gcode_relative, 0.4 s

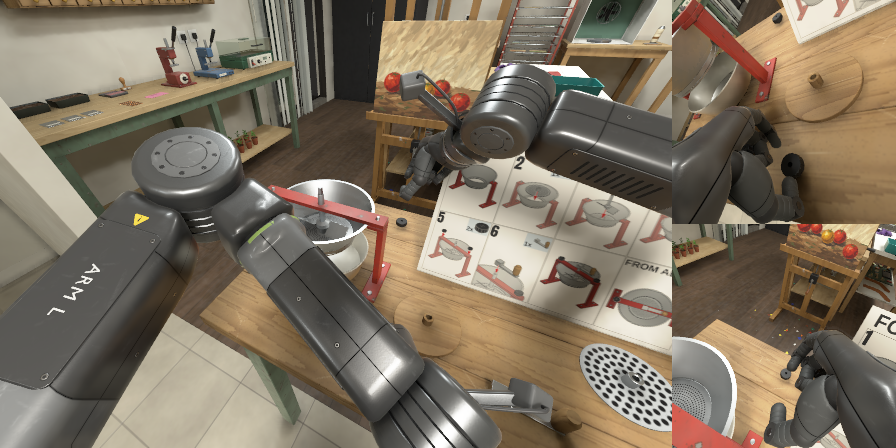R 590 -45 1015, 8 42 -91, 98 -18 0, 25, tips 16 19 107, 17 74 108, 7 43 74, -10 40 66, -22 39 60. L 326 -39 841, 0 0 -100, -98 -20 0, 23, tips 17 -21 107, 16 -74 108, 6 -44 74, -10 -40 66, -21 -39 60. Base. Camera 162 12 1279, 75 13 -65, 15 -99 -2

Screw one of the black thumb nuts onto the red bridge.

T1 G91 G1 X0.0 Y0.0 Z0.0 A0.0 B0.0 C0.0 S25.0
T2 G91 G1 X-0.6 Y0.5 Z-18.0 A0.0 B0.0 C0.0 S14.4
T2 M100 (thumb) -0.1 -4.9 0.0
T2 M100 (index) 0.4 7.9 0.2
